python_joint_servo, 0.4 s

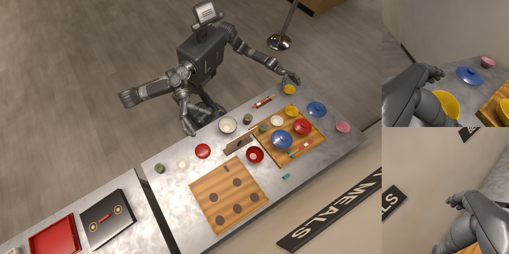R joints 63 109 -21 139 -123 81 -34, 348 -442 515, 95 9 -30, 10 -99 2, 96, tips 15 -12 123, 21 106 124, 4 106 125, -13 107 122, -28 104 102. L joints 2 37 -4 106 12 -39 91, 534 343 78, 67 -48 -57, -64 -76 -10, 96, tips 15 11 123, 21 -105 124, 4 -105 125, -13 -106 122, -27 -101 104. Torso joints 352. Base. Camera 582 -680 1215, -33 26 -91, 76 65 -10
right.servo_j([1.108, 1.906, -0.370, 2.432, -2.140, 1.408, -0.590])
right.gripper.move(0.096)
right.move_thumb(0.015, -0.012, 0.123)
right.move_index(0.021, 0.106, 0.124)
right.move_middle(0.004, 0.106, 0.125)
right.move_ring(-0.013, 0.107, 0.122)
right.move_little(-0.028, 0.104, 0.102)
left.servo_j([0.030, 0.644, -0.066, 1.851, 0.209, -0.682, 1.580])
left.gripper.move(0.096)
left.move_thumb(0.015, 0.011, 0.123)
left.move_index(0.021, -0.105, 0.124)
left.move_middle(0.004, -0.105, 0.125)
left.move_ring(-0.013, -0.106, 0.122)
left.move_little(-0.027, -0.101, 0.104)
torso.move(0.352)
base.move(0.000, 0.000, 0.000)

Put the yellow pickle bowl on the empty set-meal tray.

left.servo_j([0.016, 0.613, -0.072, 1.796, 0.183, -0.618, 1.568])
left.move_thumb(0.015, 0.010, 0.124)
left.move_index(0.021, -0.104, 0.125)
left.move_middle(0.004, -0.103, 0.125)
left.move_ring(-0.013, -0.104, 0.122)
left.move_little(-0.028, -0.103, 0.103)
